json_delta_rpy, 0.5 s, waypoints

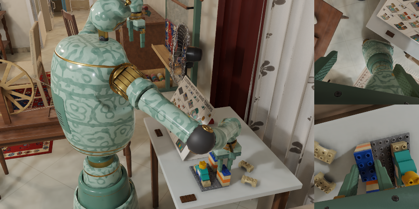R 418 -412 79, 0 -1 -100, -95 30 0, 31. L 351 226 484, 1 2 -100, 1 -100 -2, 110. Base. Camera -320 -1088 932, 45 75 -49, 85 -52 -1

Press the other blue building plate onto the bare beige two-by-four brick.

{"right": {"position": {"x": -0.1, "y": -0.2, "z": -4.9}, "rotation": {"roll": -0.1, "pitch": 0.1, "yaw": 0.0}, "grip": 0.00}, "left": {"position": {"x": 1.5, "y": -1.1, "z": -0.3}, "rotation": {"roll": 0.1, "pitch": 0.1, "yaw": 0.0}}, "base": {"forward": -0.2, "left": -0.1, "turn_left": 0.0}}
